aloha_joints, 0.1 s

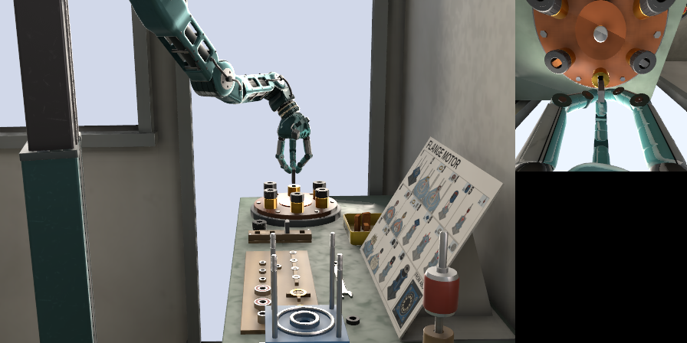R joints -41 38 51 -38 -84 -91, 508 290 109, 1 5 -100, -72 70 3, 5, tips 0 -12 152, 11 6 151, -7 4 150. Torso joints 777. Camera -9 -1375 505, 23 95 -23, 97 -24 -2
[-0.718, 0.660, 0.884, -0.667, -1.465, -1.592, 0.04, 0.000, -0.012, 0.152, 0.011, 0.006, 0.151, -0.007, 0.004, 0.150, 0.777]

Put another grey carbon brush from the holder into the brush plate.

[-0.714, 0.652, 0.901, -0.662, -1.466, -1.598, 0.00, 0.001, -0.004, 0.148, 0.002, -0.003, 0.145, -0.002, 0.000, 0.147, 0.777]
